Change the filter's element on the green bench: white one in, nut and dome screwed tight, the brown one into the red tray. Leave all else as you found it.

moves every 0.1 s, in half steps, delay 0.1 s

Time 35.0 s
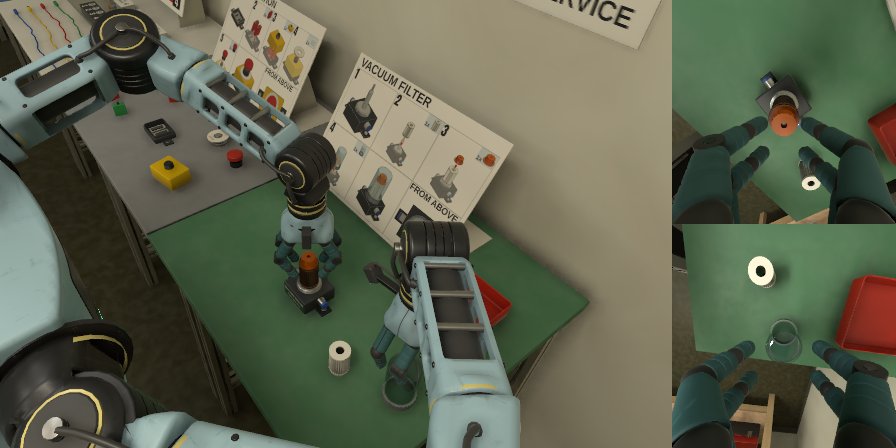C545 R529659342500600500569500572058t519463631i519537631m481537631r481463631e520594266 L490664387500600501600500490034t518525631i519475631m481476631r481525631e425586419

L475500513500658500500e482516523
L477500517500658500500e483514521
L483500521500658500500
L488500523501658502500
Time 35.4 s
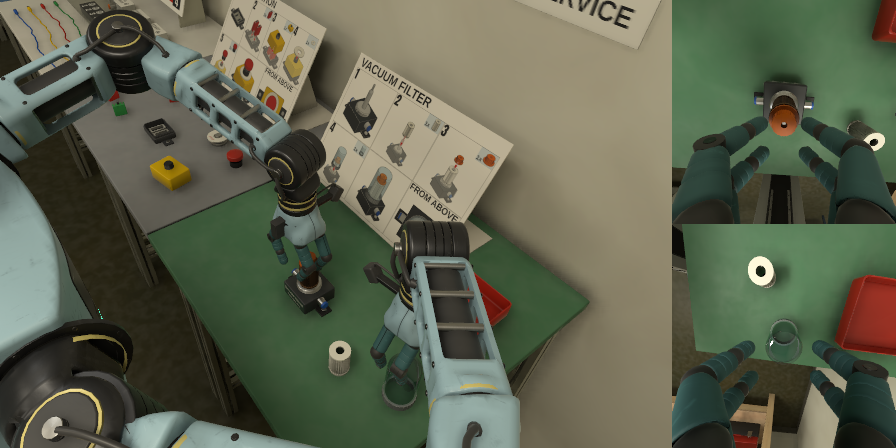C545 R529659342500600500569500572058t519463631i519537631m481537631r481463631e520594266 L487664389500600500558500418034t518525631i519475631m481476631r481525631e422588423

L493498525501656502500
L498498525500656500500
L502498525500656500500
L506500524500650500500t500494500i500506500m500505500r500495500
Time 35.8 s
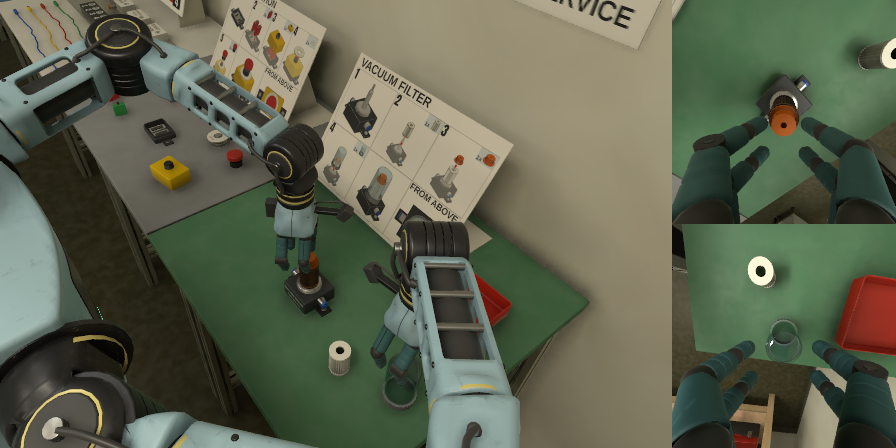C545 R529659342500600500569500572058t519463631i519537631m481537631r481463631e520594266 L486664392500600500477500403034t518525631i519475631m481476631r481525631e420590426

L507500517500614500500t500489500i500511500r500489500
L504500509500572500500i500507500m500505500e502504499
Lt500495500i500505500m500505500r500496500
Lt500501500i500500499m500505500r500497500
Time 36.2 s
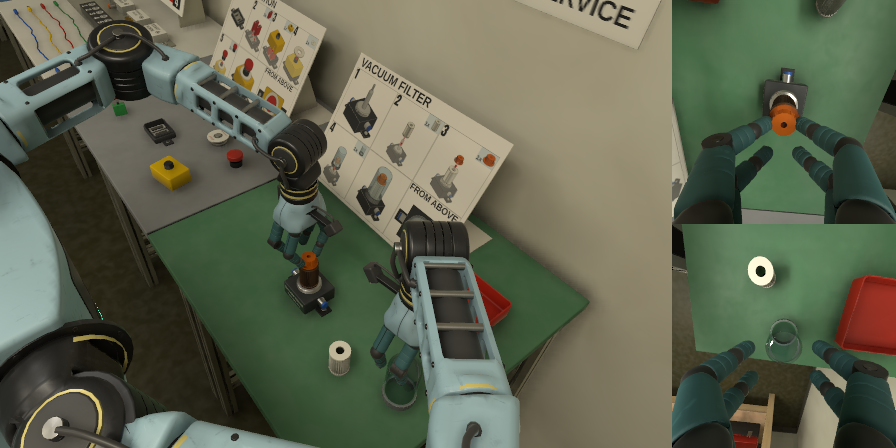C545 R529659342500600500569500572058t519463631i519537631m481537631r481463631e520594266 L487664395500600500426500433021t518518632i519481632m481480631r481516631e419593426

Lt500498499i500502499m500501500r500499500
Lt500490496i500514495m500511496r500488496
Lt500482492i500525489m500521489r500478489
Lt500477489i500532483m500529484r500471483
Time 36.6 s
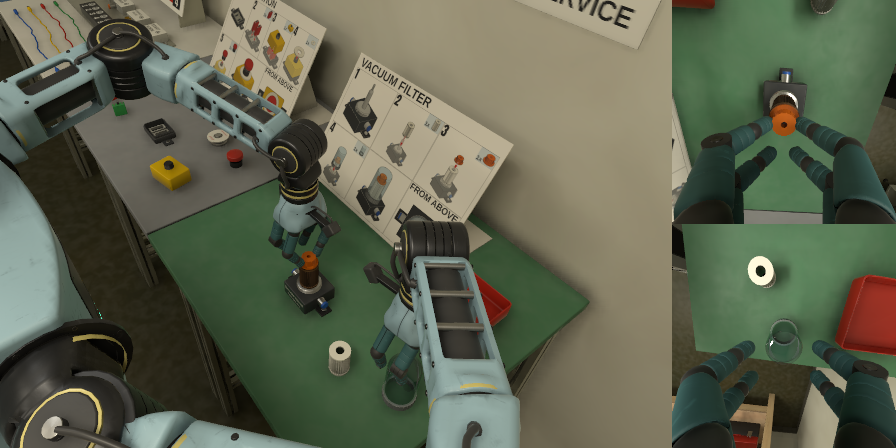C545 R529659342500600500569500572058t519463631i519537631m481537631r481463631e520594266 L487664395500600500424500435019t518517631i519482631m481487630r481511630e419592426

L497498499500492500500t500478490i500531484m500521488r500480488
L493498494500452500500t500479491i500530485m500517491
L488498488500406500500r500484491
L488498481500368500500m500516491
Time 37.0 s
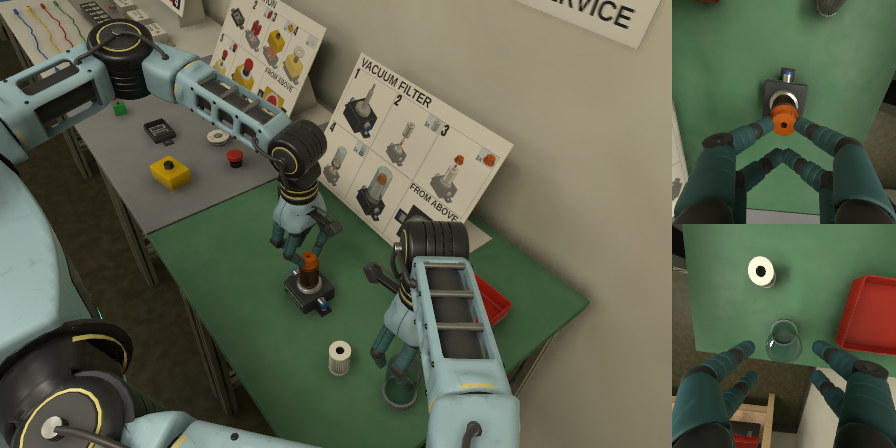C545 R529659342500600500569500572058t519463631i519537631m481537631r481463631e520594266 L487664395500600500432500427017t518516630i519483631m481493627r481504626e419592426

L489498479499350498500e504484494
L494498476499342498500e509484490
L498498475499340498500t501481492i500528486m500515492r500485492e512484486
L505498476500340500500e514486483
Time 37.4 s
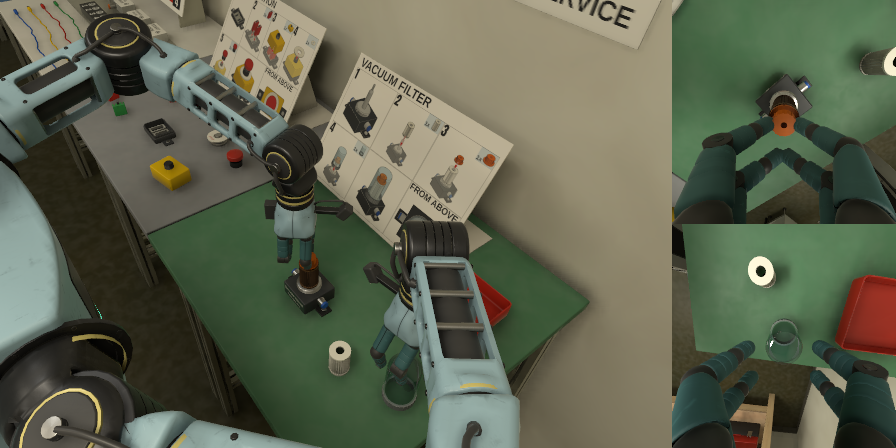C545 R529659342500600500569500572058t519463631i519537631m481537631r481463631e520594266 L486664391500600500505500400017t518516630i519483631m481494627r481504627e420590426

L508498479500340500500e519486479
L514498481500340500500t500481492m500514492e520484476
L518498486499338498500i500527487r500486492
L520498491499338498500
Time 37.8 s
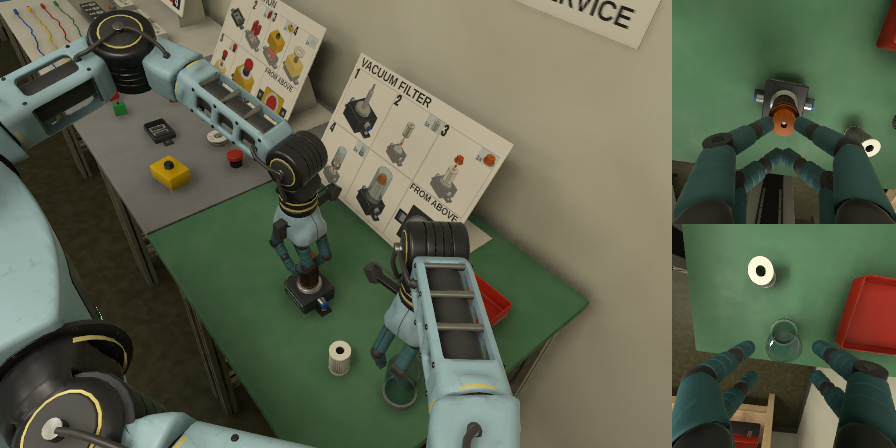C545 R529659342500600500569500572058t519463631i519537631m481537631r481463631e520594266 L487664388500600500572501431017t519516630i519483631m481493627r481504627e422587423

L522498495499338498500
L522498501500340500500
L520498507500340500500t500482493m500513493r500487493
L518498512500340500500
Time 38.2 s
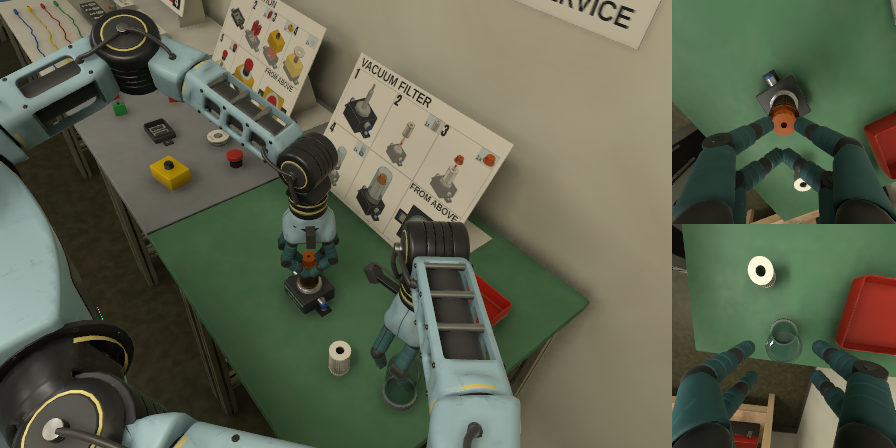C545 R529659342500600500569500572058t519463631i519537631m481537631r481463631e520594266 L492664387500600500598500522017t518516630i519483631m481493627r481504627e425586419

L515498515502340499500e511484480
L512498519502340499500i500526488e511482480
L508498523501340497500t501482493i500525488r500488493
L501498523499340498500t501483493m500512493
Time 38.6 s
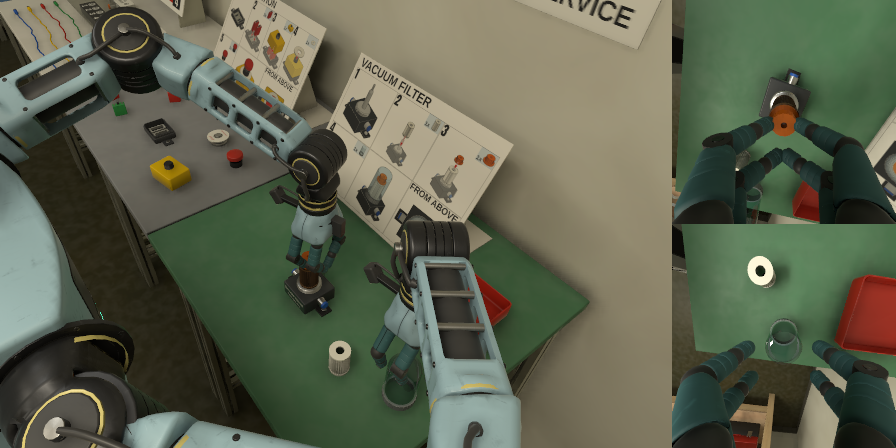C545 R529659342500600500569500572058t519463631i519537631m481537631r481463631e520594266 L495664389500600500547500588017t518517631i519483631m481493627r481504627e427584416

L498498525499340498500m500512494
L491498525500340500500i500524489r500489494
L488498523500348500500t500487495i500519492m500509495r500491495
L489498516500390500500t500496499i500507498m500503499r500497499
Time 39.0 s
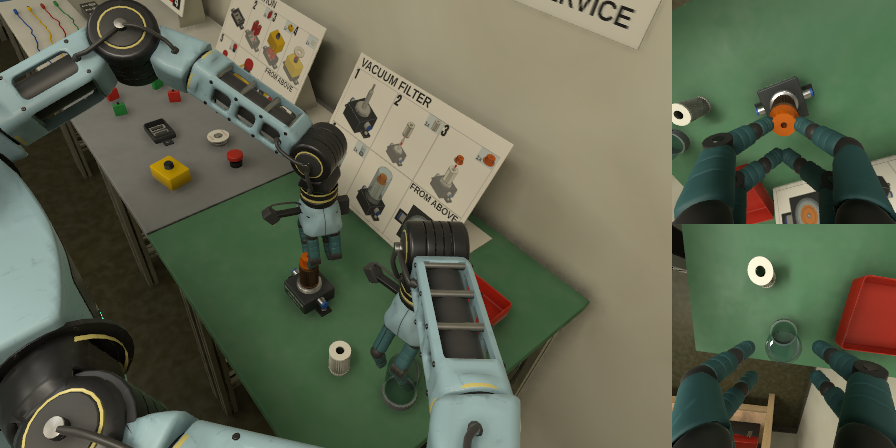C545 R529659342500600500569500572058t519463631i519537631m481537631r481463631e520594266 L495664393500600500463500593018t518517631i519483631m481493627r481504627e427580415

L492498506500448500500t500501500i500499500m500499500r500501500
L498498496500526500500t500503500i500497500m500497500r500503500
L504498485500592500500t500505500i500495500m500495500r500505500
L505498481500634500500t500508500i500492500m500489502r500514502
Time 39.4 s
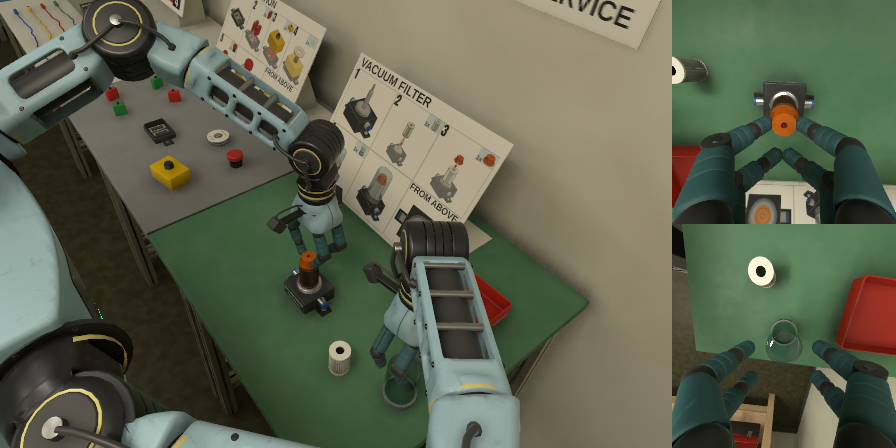C545 R529659342500600500569500572058t519463631i519537631m481537631r481463631e520594266 L494664394500600500441500581023t518519631i519481631m481491628r481506627e426579415

L502498475500654500500t500507500m500488503r500515503
L496500476500660500500t500503500i500497500m500489503r500513503
L492500475500662500500t500499500m500493502r500509502
L486500478500662500500i500501500m500496501e499514507
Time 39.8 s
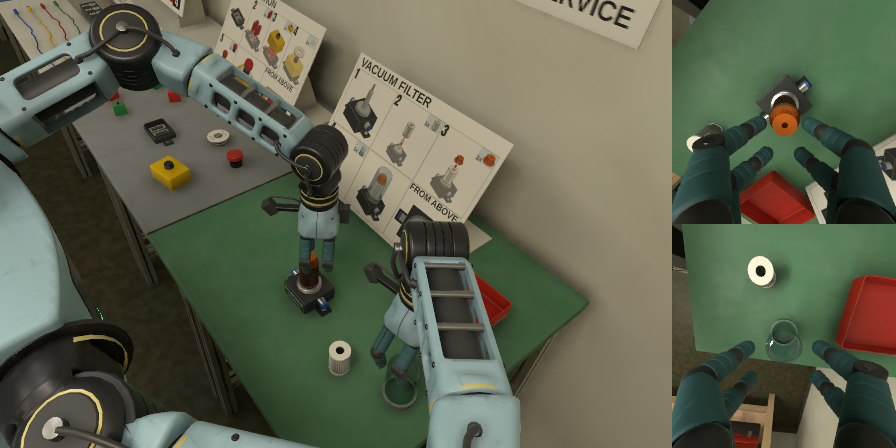C545 R529659342500600500569500572058t519463631i519537631m481537631r481463631e520594266 L495664390500600500519500598036t518526631i519474631m481479630r481520630e427582416

L482498479500662500500
L478498483500662500500m500498500
L475498487500662500500
L472500495500662500500
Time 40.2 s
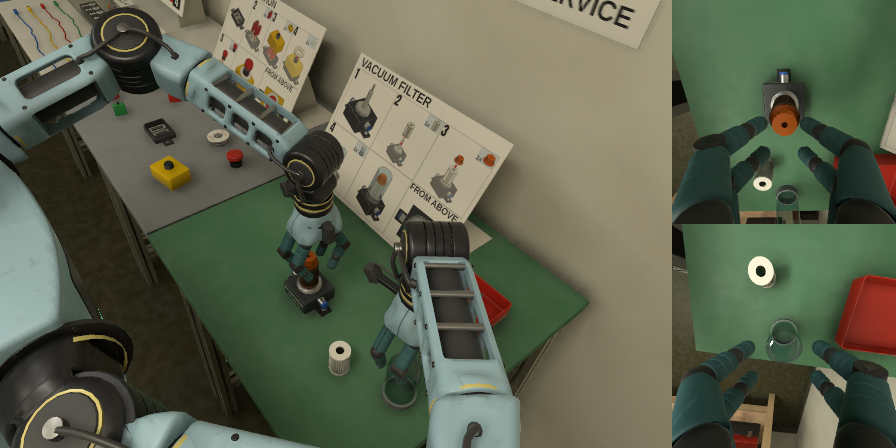C545 R529659342500600500569500572058t519463631i519537631m481537631r481463631e520594266 L493664387500600500588500548033t518524631i519475631m481476631r481524631e427584417

L471500499500662500500
L472500506500662500500
L473500509500662500500
L476498515500662500500e481510521
